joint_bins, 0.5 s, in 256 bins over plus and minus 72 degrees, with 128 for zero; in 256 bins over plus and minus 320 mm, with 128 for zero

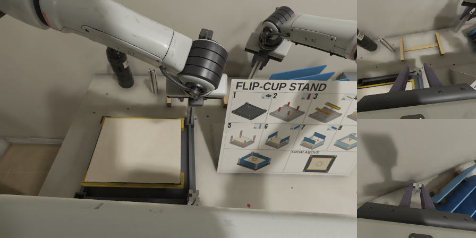R joints 89 25 -108 53 -109 60 -114, 726 -304 897, 46 -24 -86, -47 -88 0, 24. L joints 108 6 -110 107 -110 74 -73, 475 -20 955, 52 1 -85, 2 -100 0, 50. Torso joints 374. Base. Head 3 56. Camera 141 4 1331, 56 3 -83, 5 -100 0

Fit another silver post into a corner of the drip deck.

138 132 124 141 131 134 134 0 132 130 132 128 134 130 124 99 128 128 128 128 128 128
